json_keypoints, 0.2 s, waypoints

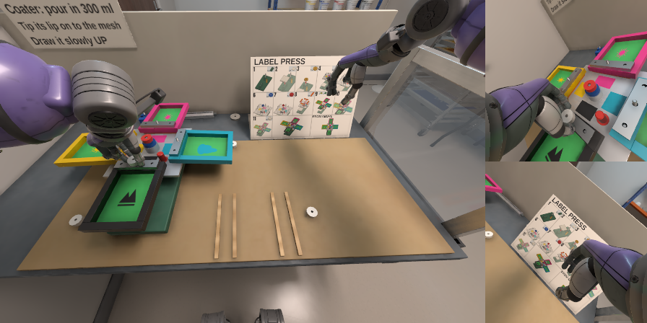R 618 -304 229, 0 0 -100, 97 25 0, 39, tips 15 20 124, 24 73 125, 6 74 125, -10 40 66. L 460 262 155, 0 0 -100, -46 -89 0, 30, tips 14 -24 124, 24 -70 125, 7 -69 125, -10 -40 66. Base. Head -3 50. Camera 177 -4 465, 65 -3 -76, -4 -100 0
{"right": {"points": [617.9, -304.1, 348.6, 589.3, -311.4, 228.6, 646.3, -296.5, 228.6], "thumb": [14.9, 19.8, 124.1], "index": [23.6, 73.4, 124.9], "middle": [5.9, 74.1, 125.3], "ring": [-9.7, 40.3, 65.8]}, "left": {"points": [460.2, 262.3, 275.0, 448.4, 239.9, 155.0, 471.7, 284.6, 155.0], "thumb": [14.5, -24.4, 124.5], "index": [23.9, -70.0, 125.3], "middle": [6.7, -69.5, 125.2], "ring": [-9.5, -40.1, 66.0]}, "base": [0.0, 0.0, 0.000], "head": [-0.044, 0.868]}

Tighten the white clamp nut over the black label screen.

{"right": {"points": [617.8, -304.0, 348.7, 589.0, -311.4, 228.7, 646.4, -296.4, 228.7], "thumb": [15.1, 19.3, 124.1], "index": [23.6, 73.5, 124.9], "middle": [5.9, 74.2, 125.3], "ring": [-9.7, 40.3, 65.9]}, "left": {"points": [460.4, 263.5, 275.0, 451.7, 250.8, 155.0, 468.9, 276.0, 155.0], "thumb": [15.4, -28.8, 124.4], "index": [23.9, -64.8, 125.3], "middle": [6.7, -64.6, 125.2], "ring": [-9.5, -40.1, 66.1]}}
